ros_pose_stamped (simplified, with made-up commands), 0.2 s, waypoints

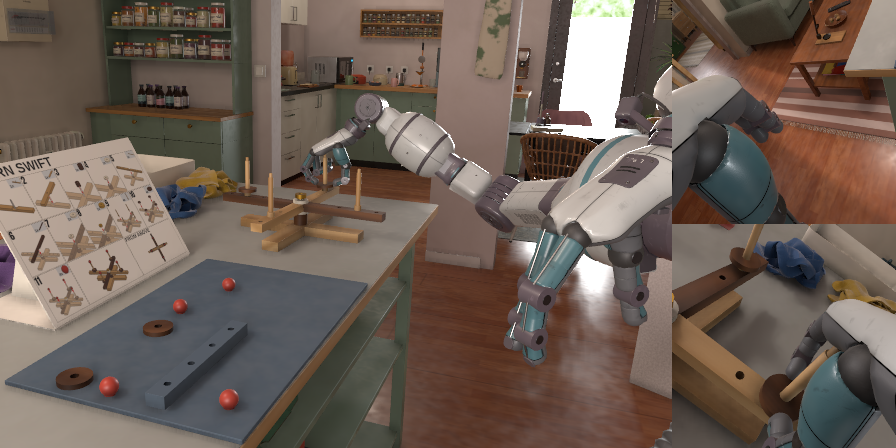R 293 -1027 945, 4 3 -100, 78 -63 2, 24, tips 25 27 134, 26 87 136, 9 55 79. L 585 138 1089, 0 0 -100, -100 0 0, 119, tips 21 14 152, 30 -130 154, 6 -130 154. Base. Camera 1025 494 1331, -43 -86 -28, -90 44 3
right_pose: {position: {x: 0.2931, y: -1.0267, z: 0.9454}, orientation: {x: -0.902, y: -0.431, z: -0.026, w: 0.004}}
right_gripper: {position: 0.0245}
right_thumb: {thumb_x: 0.0249, thumb_y: 0.0265, thumb_z: 0.1341}
right_index: {index_x: 0.0257, index_y: 0.0873, index_z: 0.1359}
right_middle: {middle_x: 0.0088, middle_y: 0.0555, middle_z: 0.0786}
left_pose: {position: {x: 0.5850, y: 0.1381, z: 1.0893}, orientation: {x: 0.707, y: -0.707, z: 0.000, w: 0.000}}
left_gripper: {position: 0.1190}
left_thumb: {thumb_x: 0.0215, thumb_y: 0.0136, thumb_z: 0.1519}
left_index: {index_x: 0.0299, index_y: -0.1296, index_z: 0.1536}
left_middle: {middle_x: 0.0058, middle_y: -0.1301, middle_z: 0.1545}
base: {forward: 0.0000, left: 0.0000, turn_left: 0.000}

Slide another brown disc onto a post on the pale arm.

right_pose: {position: {x: 0.2931, y: -1.0267, z: 0.9474}, orientation: {x: -0.902, y: -0.430, z: -0.026, w: 0.004}}
right_gripper: {position: 0.0264}
right_thumb: {thumb_x: 0.0248, thumb_y: 0.0263, thumb_z: 0.1342}
right_index: {index_x: 0.0261, index_y: 0.0885, index_z: 0.1354}
right_middle: {middle_x: 0.0088, middle_y: 0.0556, middle_z: 0.0786}
left_pose: {position: {x: 0.5851, y: 0.1380, z: 1.0893}, orientation: {x: 0.707, y: -0.707, z: 0.000, w: 0.000}}
